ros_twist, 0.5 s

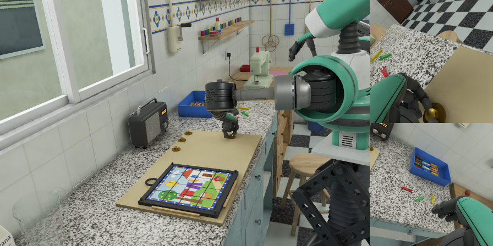R 295 -280 332, 0 -1 -100, 100 0 0, 96, tips 15 -12 123, 21 106 124, 4 106 125, -13 107 122, -28 104 102. L 496 5 11, 0 0 -100, -1 100 0, 5, tips 18 -32 106, 18 -60 107, 6 -44 70, -10 -40 62, -21 -40 56. Base. Camera -341 1153 638, 65 -67 -36, -73 -68 -8

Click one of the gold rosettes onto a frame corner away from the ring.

right_twist: {linear: {x: 0.000, y: 0.000, z: 0.000}, angular: {x: 0.00, y: 0.00, z: 0.00}}
right_gripper: {position: 0.096}
right_thumb: {thumb_x: 0.000, thumb_y: 0.000, thumb_z: 0.000}
right_index: {index_x: 0.000, index_y: 0.000, index_z: 0.000}
right_middle: {middle_x: 0.000, middle_y: 0.000, middle_z: 0.000}
right_ring: {ring_x: 0.000, ring_y: 0.000, ring_z: 0.000}
right_little: {little_x: 0.000, little_y: 0.000, little_z: 0.000}
left_twist: {linear: {x: -0.073, y: 0.095, z: 0.079}, angular: {x: 0.00, y: 0.00, z: 0.00}}
left_gripper: {position: 0.000}
left_thumb: {thumb_x: -0.001, thumb_y: -0.001, thumb_z: -0.002}
left_index: {index_x: 0.000, index_y: 0.000, index_z: 0.000}
left_middle: {middle_x: 0.000, middle_y: 0.000, middle_z: -0.007}
left_ring: {ring_x: 0.000, ring_y: -0.002, ring_z: -0.007}
left_little: {little_x: -0.002, little_y: -0.003, little_z: -0.004}
cmd_vel: {linear: {x: 0.000, y: 0.000}, angular: {z: 0.000}}
